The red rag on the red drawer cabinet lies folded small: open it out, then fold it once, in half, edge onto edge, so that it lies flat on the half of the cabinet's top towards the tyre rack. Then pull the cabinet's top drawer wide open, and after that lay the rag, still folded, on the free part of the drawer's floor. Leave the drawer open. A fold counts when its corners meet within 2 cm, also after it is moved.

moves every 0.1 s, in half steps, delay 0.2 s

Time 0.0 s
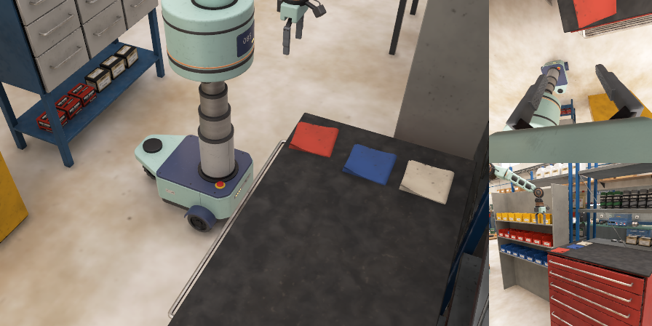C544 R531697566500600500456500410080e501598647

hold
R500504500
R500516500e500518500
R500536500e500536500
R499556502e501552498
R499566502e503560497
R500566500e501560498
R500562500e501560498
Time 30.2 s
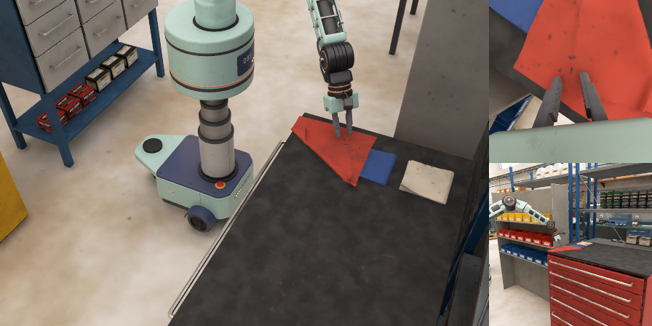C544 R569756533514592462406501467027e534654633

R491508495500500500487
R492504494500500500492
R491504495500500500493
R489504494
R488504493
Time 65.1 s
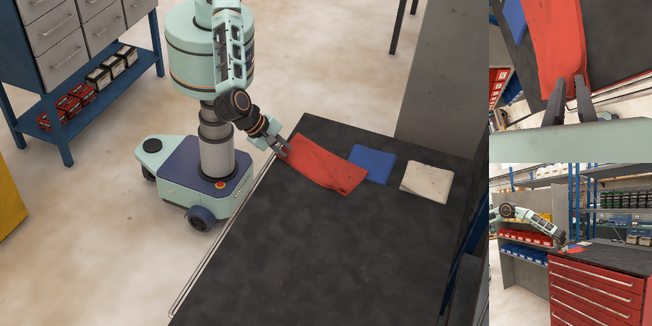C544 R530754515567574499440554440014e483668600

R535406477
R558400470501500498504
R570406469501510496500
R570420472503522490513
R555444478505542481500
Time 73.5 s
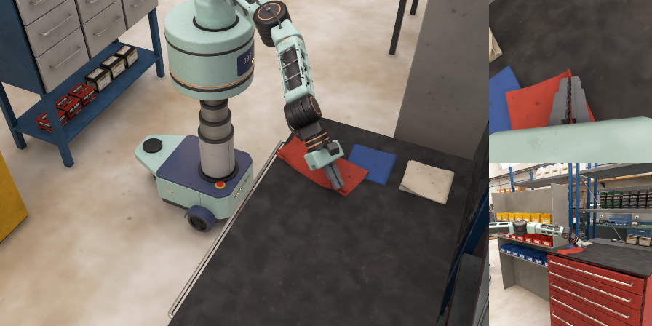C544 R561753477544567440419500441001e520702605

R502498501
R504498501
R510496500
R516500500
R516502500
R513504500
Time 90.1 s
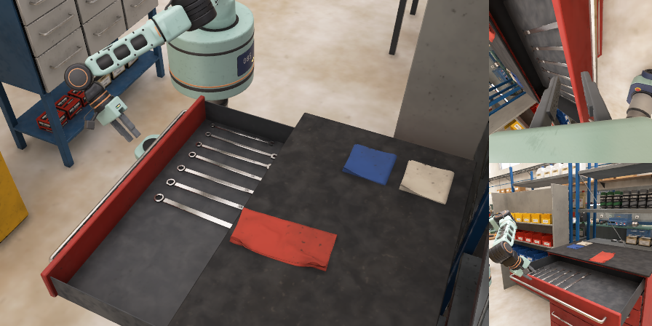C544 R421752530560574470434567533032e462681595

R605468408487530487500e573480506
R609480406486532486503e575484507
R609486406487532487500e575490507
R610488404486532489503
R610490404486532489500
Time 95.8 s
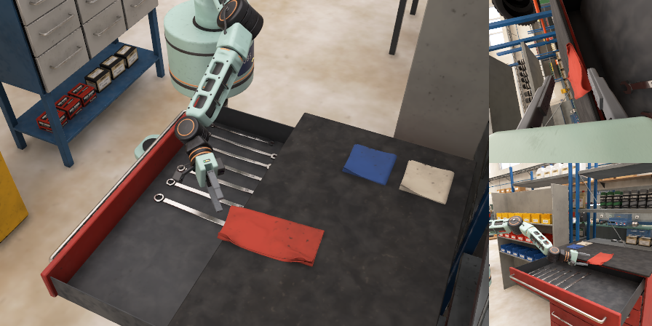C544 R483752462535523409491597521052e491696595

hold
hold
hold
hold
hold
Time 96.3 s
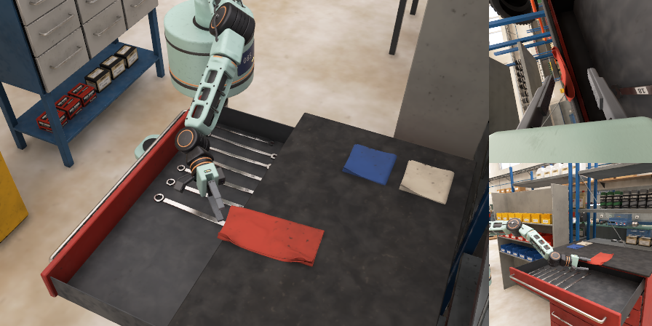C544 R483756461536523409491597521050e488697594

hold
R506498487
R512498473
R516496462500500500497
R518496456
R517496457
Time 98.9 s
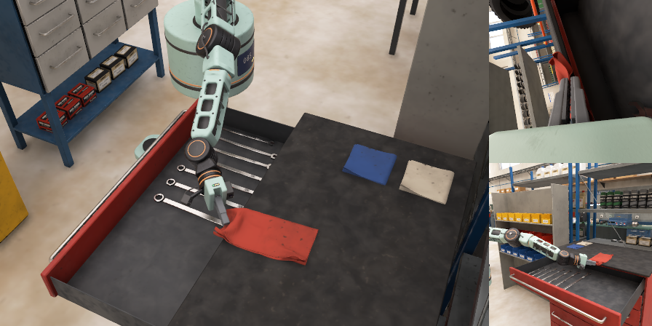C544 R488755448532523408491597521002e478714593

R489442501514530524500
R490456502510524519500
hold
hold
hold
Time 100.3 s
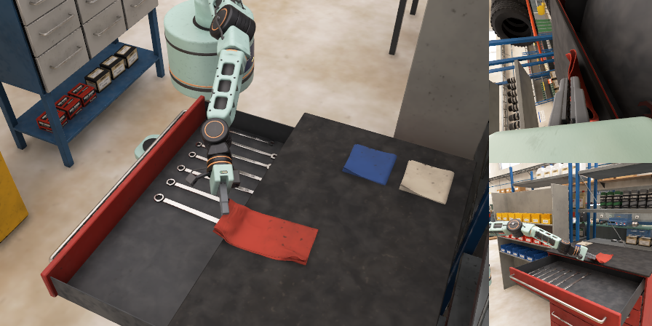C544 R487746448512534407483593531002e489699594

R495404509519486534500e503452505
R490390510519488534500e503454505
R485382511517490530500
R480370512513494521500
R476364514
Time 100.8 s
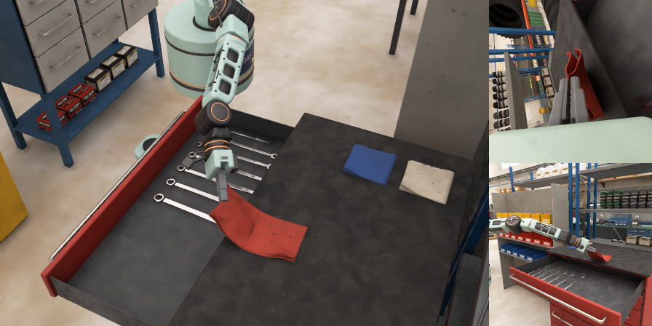C544 R486731449512545412464585538002e488690595

R469372516506498508500
R460388517505500507500
R445432517509500515500
R433480515512500523500
R448532506
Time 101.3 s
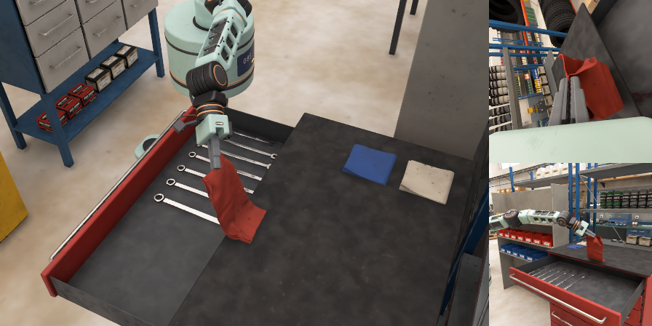C544 R482709451511551414456580542002e486681596

R471566497504500508500
R502586488498500496500
R521592484493500489500
R528586485493500489500
R526574485493500489500
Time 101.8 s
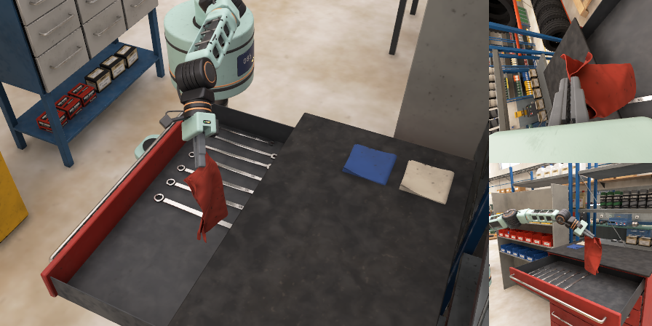C544 R474714452507555417451574545002e483684595

R519548490
R509526495497500495500
hold
hold
hold
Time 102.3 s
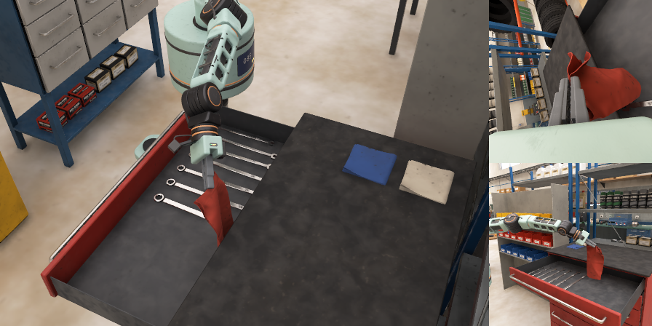C544 R478726449510551415455579542002e483690594

hold
hold
hold
hold
hold
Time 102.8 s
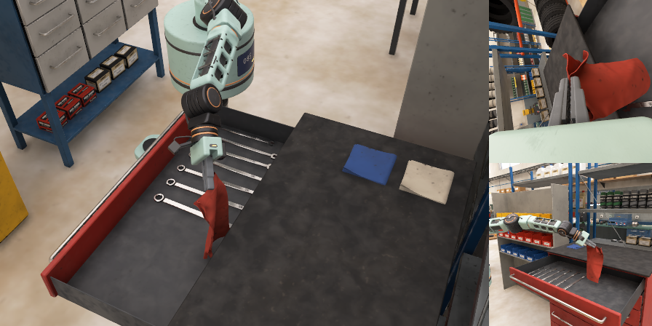C544 R478726449510551415455579542002e483689594

hold
hold
hold
R502500501
R499500502
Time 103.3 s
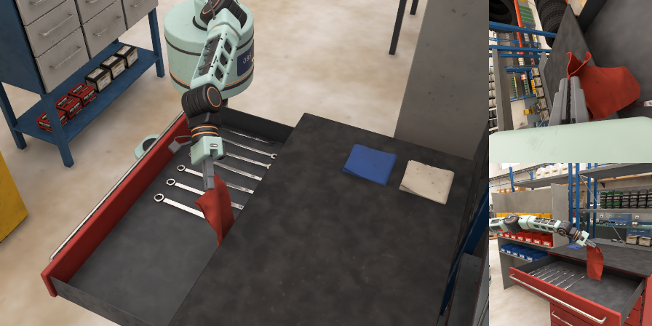C544 R478726449510551415455579542002e483689595

hold
hold
hold
hold
hold
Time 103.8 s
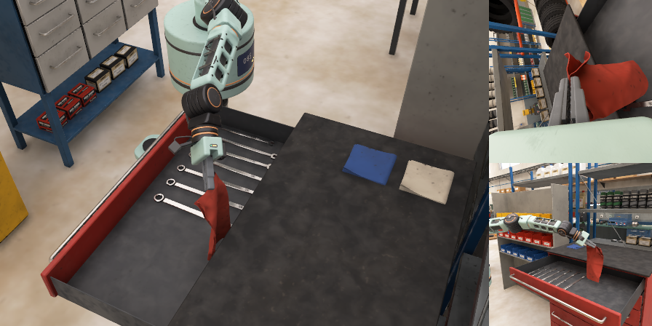C544 R478726449510551415455579542002e483689594

hold
hold
hold
hold
hold
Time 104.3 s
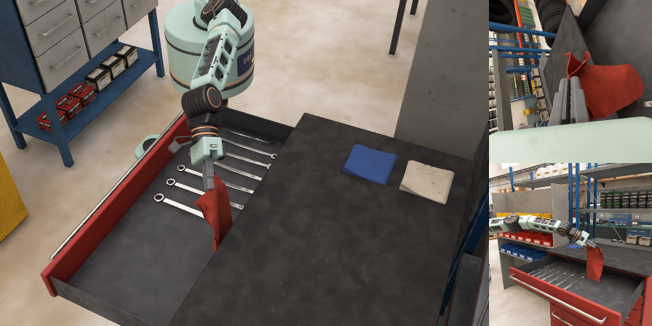C544 R478726449510551415455579542002e483689594

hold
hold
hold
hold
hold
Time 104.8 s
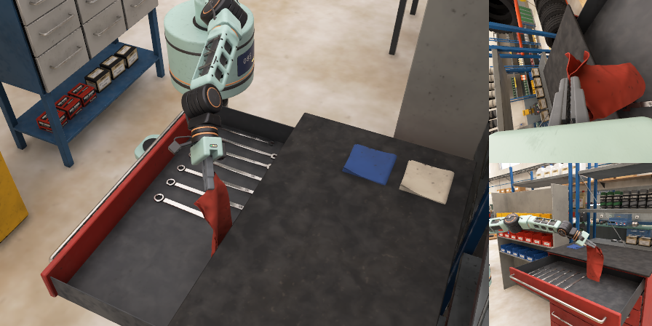C544 R478726449510551415455579542002e483689594

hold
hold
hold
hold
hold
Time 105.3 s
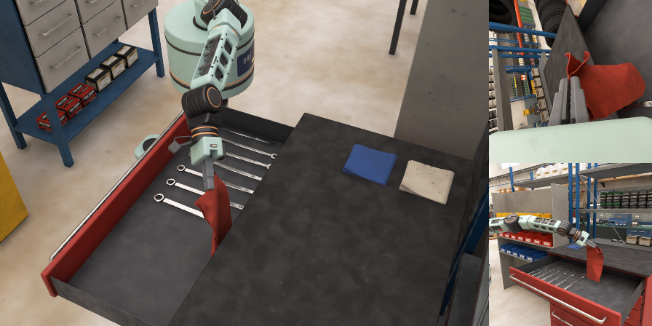C544 R478726449510551415455579542002e483689594

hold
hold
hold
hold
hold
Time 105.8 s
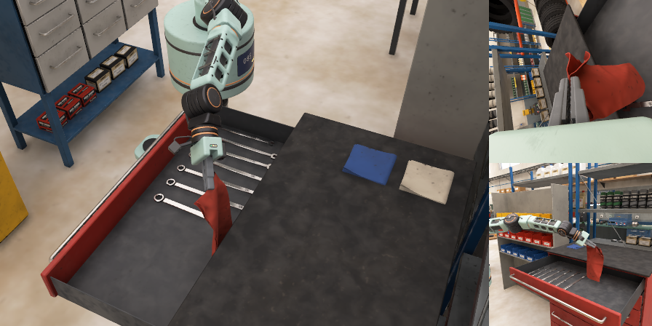C544 R478726449510551415455579542002e483689594

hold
R499498502
hold
R506500499
R504498501
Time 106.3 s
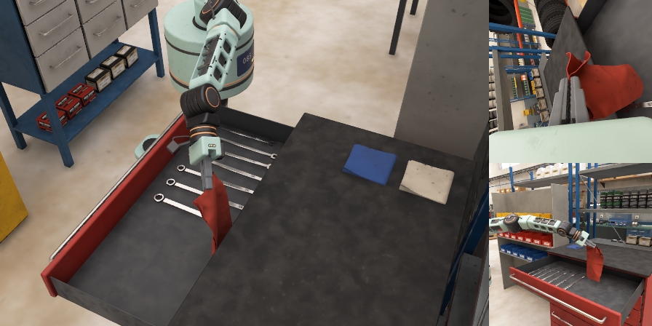C544 R477726449510551415455579542002e482689594

hold
hold
hold
hold
hold
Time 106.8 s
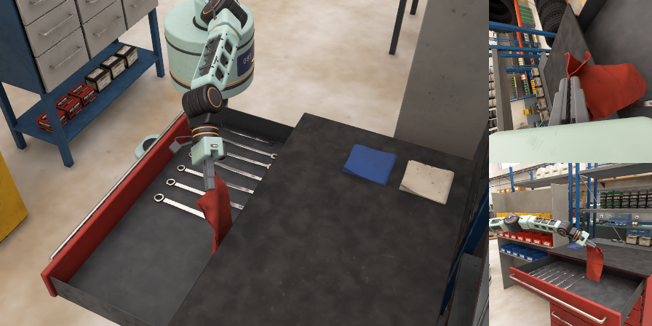C544 R478726449510551415455579542002e483689594

hold
hold
hold
hold
hold
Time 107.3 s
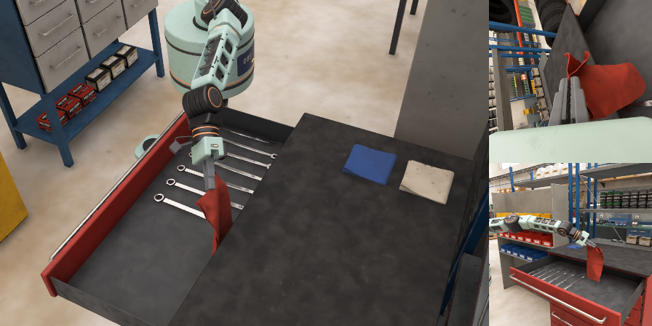C544 R479726449510551415455579542002e483689594

R479518506507500511500
R463536513511500522500
R445556519516500531500
R438566524518500535500e510524498
R432574529517500532500
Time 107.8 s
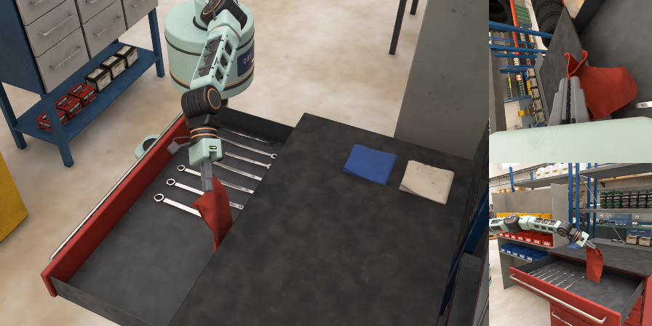C544 R476729450507554416451575544002e483690594

R425582534515500528500
R418588536512502523500
R414590538511502522500
R420592538509500518500
R421594536509500515500
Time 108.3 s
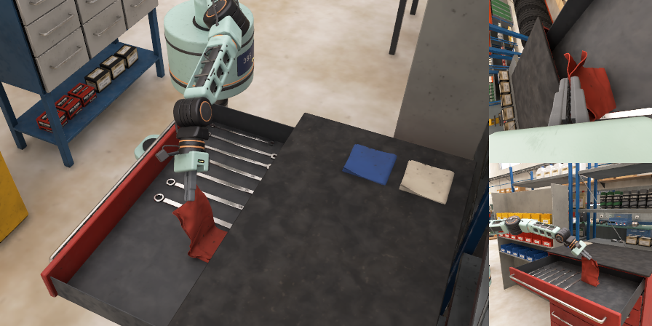C544 R460746457495563423437558552002e485694594

R417592538507500514500
R417594538507500511500e481522498
R421596539507500511500e481528495
R424594539507500511500
R431586534507500511500
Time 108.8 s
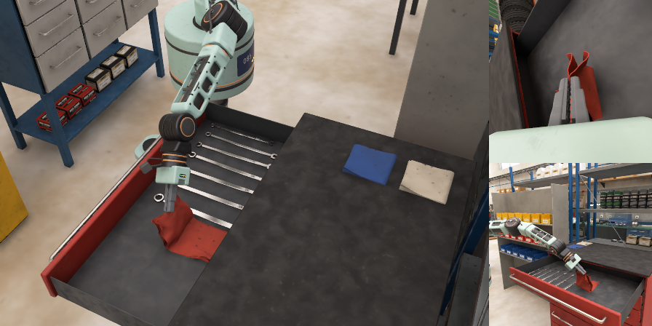C544 R447762463489566425432550554002e483696594

R436576530504500511500
R444570527505500509500
R448566525505500509500
R452560523505500509500
R458552520504500508500
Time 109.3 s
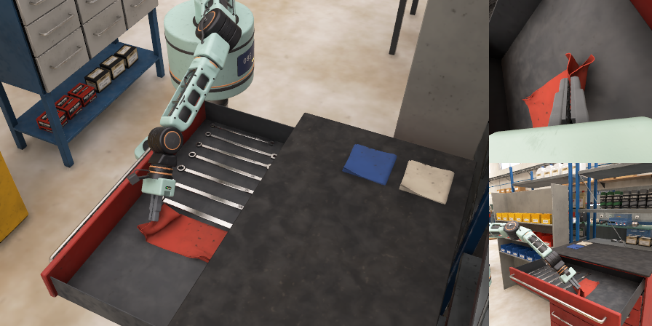C544 R434778469485568428429543556002e478701593

R473536514
R482518509502500504500
hold
hold
hold
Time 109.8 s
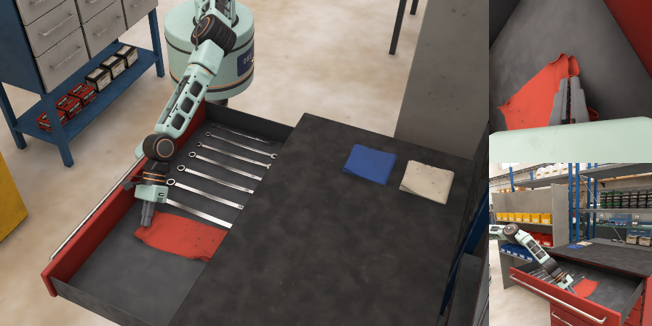C544 R428786472482568429427539556002e475706593

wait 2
R500498503500500500510
R502494504500500500520
R502490507
R502484510
R501476521
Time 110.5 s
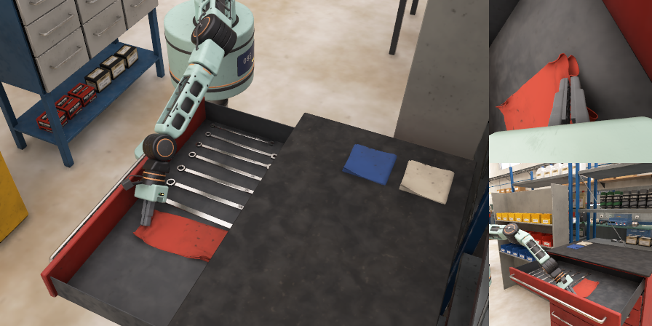C544 R428786472482568429427539556006e475705593

R503464531e532440505
R514438540
R523416545
R527398546
R533382548
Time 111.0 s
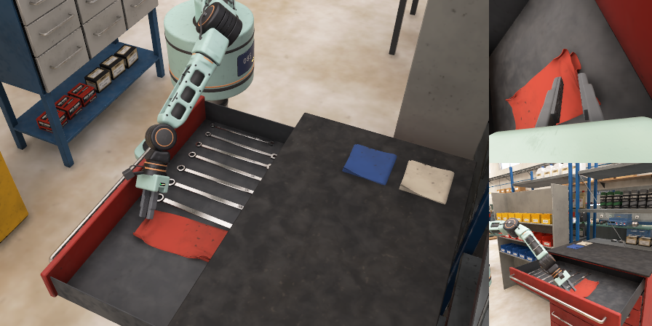C544 R429779477482568429427539556022e479697593

R539368547
R540364546
R538364545e555390550
R537372543
R529392537
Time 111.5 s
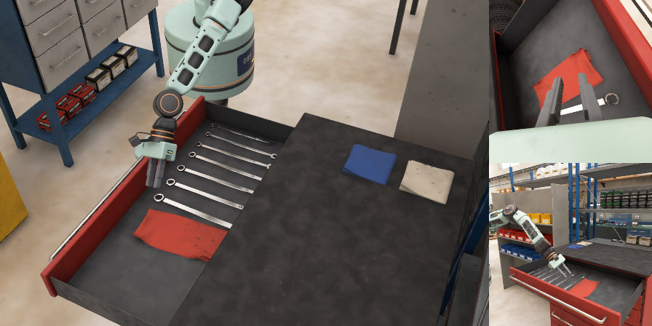C544 R437754486482568429427539556022e491670601

R523416529
R512448517
hold
hold
hold
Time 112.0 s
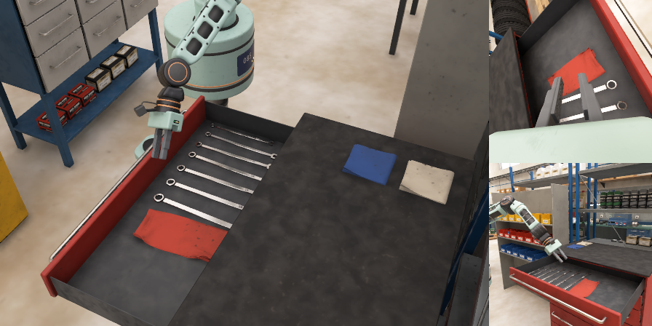C544 R441738491482568429427539556022e497659607

hold
hold
hold
hold
hold
hold
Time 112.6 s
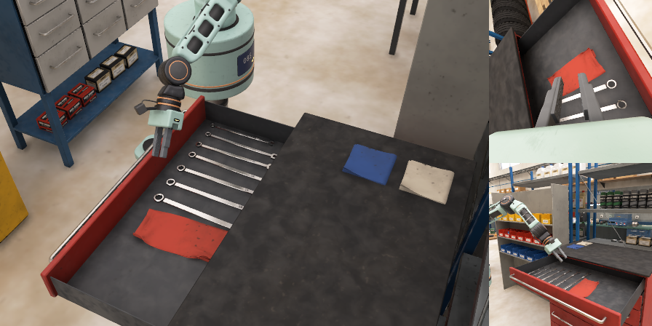C544 R441738491482568429427539556022e497658608

hold
hold
hold
hold
hold
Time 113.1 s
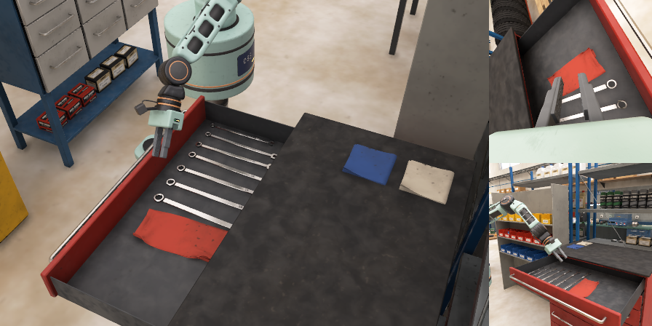C544 R441738491482568430427539557022e497658608

hold
hold
hold
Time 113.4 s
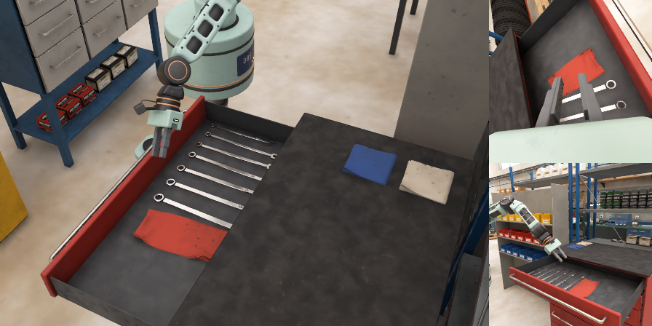C544 R441738491482568430427539557022e497658608

hold
hold
R500498500
hold
hold
hold
hold
R499500502
done
